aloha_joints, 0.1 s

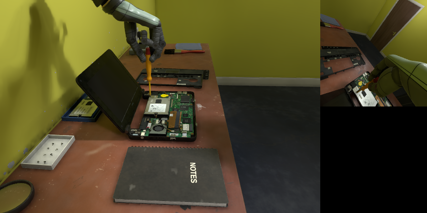R joints -71 50 30 -29 -111 133, 370 512 160, 2 -7 -100, 42 -91 7, 4, tips 20 45 148, 30 66 150, 8 69 150, -14 52 67. Torso joints 736. Camera -289 379 359, 86 13 -49, 13 -99 -4
[-1.240, 0.881, 0.530, -0.498, -1.935, 2.320, 0.03, 0.020, 0.045, 0.148, 0.030, 0.066, 0.150, 0.008, 0.069, 0.150, -0.014, 0.052, 0.067, 0.736]

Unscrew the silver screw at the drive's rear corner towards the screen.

[-1.241, 0.872, 0.537, -0.502, -1.929, 2.309, 0.00, 0.023, 0.065, 0.140, 0.028, 0.056, 0.146, 0.008, 0.058, 0.145, -0.014, 0.051, 0.068, 0.735]
